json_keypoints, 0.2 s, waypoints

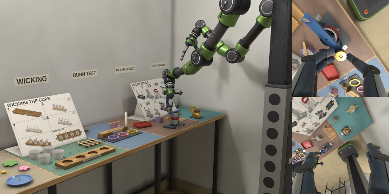R 632 -157 1249, 0 0 -100, -46 -89 0, 126, tips 0 -76 146, 12 74 147, -12 74 147. L 574 146 923, 1 0 -100, -73 68 -1, 28, tips 0 23 146, 12 -22 147, -12 -22 147. Base. Camera -833 1828 1426, 68 -71 -19, -72 -70 0
{"right": {"points": [631.2, -156.5, 1368.9, 665.3, -92.3, 1248.7, 597.8, -221.8, 1249.1], "thumb": [0.0, -75.5, 146.1], "index": [11.5, 74.0, 147.0], "middle": [-11.5, 74.3, 147.0]}, "left": {"points": [572.1, 146.1, 1042.6, 556.3, 162.4, 922.4, 591.5, 129.7, 922.9], "thumb": [0.0, 23.2, 145.7], "index": [11.5, -22.0, 146.8], "middle": [-11.5, -21.8, 146.8]}, "base": [0.0, 0.0, 0.000]}

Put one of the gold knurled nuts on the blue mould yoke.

{"right": {"points": [630.9, -156.2, 1369.1, 665.0, -92.0, 1248.9, 597.5, -221.6, 1249.3], "index": [11.5, 73.4, 147.1], "middle": [-11.5, 74.2, 147.1]}, "left": {"points": [572.1, 147.0, 1043.7, 547.9, 147.6, 923.8, 596.0, 145.4, 923.7], "thumb": [0.0, 23.2, 145.6], "index": [11.5, -21.9, 146.8], "middle": [-11.5, -21.6, 146.8]}, "base": [0.1, 0.1, 0.000]}
